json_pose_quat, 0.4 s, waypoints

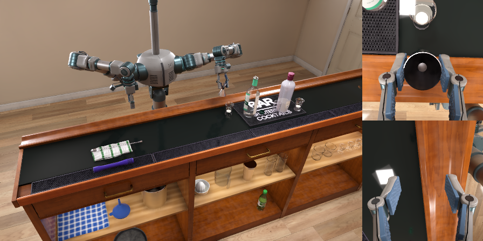R 340 -276 155, 0 0 -100, -99 11 0, 60. L 379 315 156, 48 -4 -88, -7 -100 1, 42. Base. Camera 1668 -535 1045, -73 31 -61, 40 92 0
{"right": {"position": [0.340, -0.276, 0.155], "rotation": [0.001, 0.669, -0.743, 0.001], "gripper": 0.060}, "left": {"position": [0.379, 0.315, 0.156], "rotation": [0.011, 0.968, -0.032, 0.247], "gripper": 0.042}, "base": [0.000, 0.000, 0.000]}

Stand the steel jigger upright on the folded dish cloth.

{"right": {"position": [0.340, -0.276, 0.154], "rotation": [0.002, 0.669, -0.743, 0.001]}, "left": {"position": [0.380, 0.314, 0.156], "gripper": 0.024}, "base": [-0.009, -0.129, -0.001]}
